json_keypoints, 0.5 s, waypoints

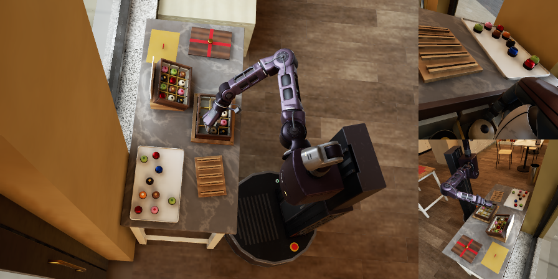R 314 -335 851, -9 27 -96, 90 43 3, 15, tips 12 21 104, 13 58 105, 6 37 58, -8 34 52, -18 33 46. Base. Camera 610 319 2683, -14 -32 -94, -98 20 8
{"arm": {"points": [325.6, -366.9, 966.2, 298.7, -342.5, 850.5, 329.9, -327.6, 851.6], "thumb": [11.9, 20.5, 104.1], "index": [12.8, 58.4, 105.1], "middle": [5.6, 37.1, 58.4], "ring": [-8.2, 34.0, 51.6], "little": [-17.6, 33.3, 46.3]}, "base": [0.0, 0.0, 0.000]}

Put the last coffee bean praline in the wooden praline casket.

{"arm": {"points": [325.5, -368.2, 976.0, 290.1, -348.0, 859.9, 338.6, -324.8, 861.6], "thumb": [15.3, 7.0, 105.3], "index": [10.9, 71.1, 105.6], "middle": [5.5, 37.1, 58.7], "ring": [-8.3, 34.1, 51.5], "little": [-17.3, 33.3, 46.1]}, "base": [-0.1, -0.1, 0.000]}
